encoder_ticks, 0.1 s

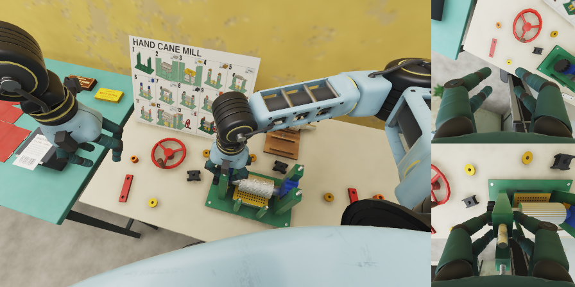R joints 74 42 -92 131 -108 89 29, 312 -94 154, -1 0 -100, -48 -88 1, 24, tips 19 -20 130, 19 21 130, -19 20 131, -19 -20 130. L joints 101 57 -93 129 -81 91 -19, 362 170 276, 0 0 -100, -2 -100 0, 38, tips 18 27 131, 19 -27 131, -19 -27 131, -19 27 131. Torso joints 768. Base. Camera 118 -15 651, 48 -12 -87, -23 -97 0
2885,2524,1001,3543,824,3056,2376,24,19,-20,130,19,21,130,-19,20,131,-19,-20,130,3192,2695,995,3518,1121,3087,1837,38,18,27,131,19,-27,131,-19,-27,131,-19,27,131,768,0,0,2048

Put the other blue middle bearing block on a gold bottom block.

2884,2524,1000,3543,821,3054,2377,25,19,-21,130,19,22,130,-19,21,131,-19,-22,131,3192,2694,995,3518,1121,3087,1837,38,18,27,131,19,-27,131,-19,-27,131,-19,27,131,768,0,0,2048
